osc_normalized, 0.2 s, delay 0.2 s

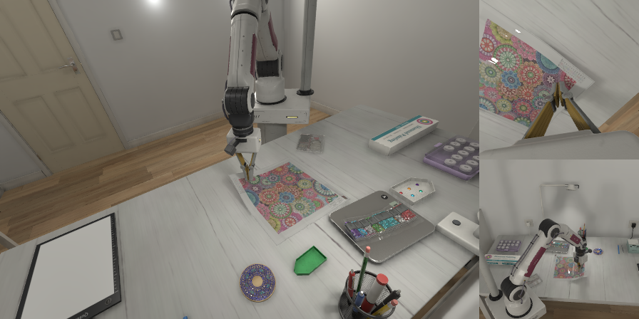R 554 13 60, 1 0 -100, 1 -100 0, 1. Camera 1106 202 561, -75 -29 -59, -28 95 -12

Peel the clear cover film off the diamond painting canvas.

[0.000, -0.133, -0.094, 0.000, 0.000, 0.000, 0.97]
